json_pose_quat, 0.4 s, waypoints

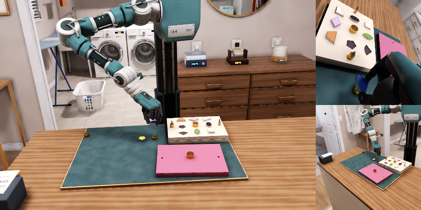R 373 -214 969, 0 1 -100, 61 79 0, 14, tips 15 27 124, 16 66 125, 7 45 63, -10 42 56, -22 41 51. Base. Camera 1405 -462 1495, -89 24 -39, 27 96 -4
{"arm": {"position": [0.373, -0.214, 0.969], "rotation": [0.003, -0.323, -0.946, -0.002], "gripper": 0.014, "thumb": [0.015, 0.027, 0.124], "index": [0.016, 0.066, 0.125], "middle": [0.007, 0.045, 0.063], "ring": [-0.010, 0.042, 0.056], "little": [-0.022, 0.041, 0.051]}, "base": [0.000, 0.000, 0.000]}

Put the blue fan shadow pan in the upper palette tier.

{"arm": {"position": [0.421, -0.141, 0.969], "rotation": [0.002, -0.455, -0.890, -0.003], "gripper": 0.000, "thumb": [0.016, 0.036, 0.122], "index": [0.017, 0.058, 0.123], "middle": [0.007, 0.044, 0.063], "little": [-0.021, 0.041, 0.052]}}
